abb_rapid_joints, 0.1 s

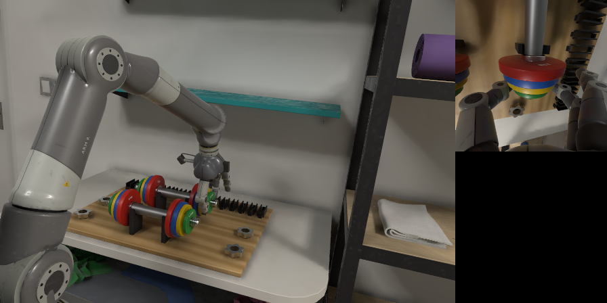R joints -2 18 -14 98 -6 59 -36, 646 -81 97, 24 2 -97, 97 7 24, 65, tips 0 -45 175, 30 95 176, 0 43 178, -30 95 176. Torso joints 602. Base. Camera -299 -486 522, 91 34 -24, 37 -92 9
MoveAbsJ [-2.1,18.3,-14.0,98.4,-5.8,59.4,-36.4], vmax, fine, tool0;
g_MoveTo 64.8;
Set_thumb [0.0,-44.9,175.4];
Set_index [30.3,94.9,176.2];
Set_middle [0.0,43.2,178.1];
Set_ring [-30.3,95.0,176.2];
Set_torso [602.0];
Set_base [0.0,0.0,0.0];

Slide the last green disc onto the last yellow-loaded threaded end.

MoveAbsJ [-2.4,18.2,-13.9,98.4,-5.8,59.5,-36.1], vmax, fine, tool0;
g_MoveTo 67.4;
Set_thumb [0.0,-46.9,175.4];
Set_index [30.3,95.0,176.1];
Set_middle [0.0,45.2,178.1];
Set_ring [-30.3,94.9,176.3];
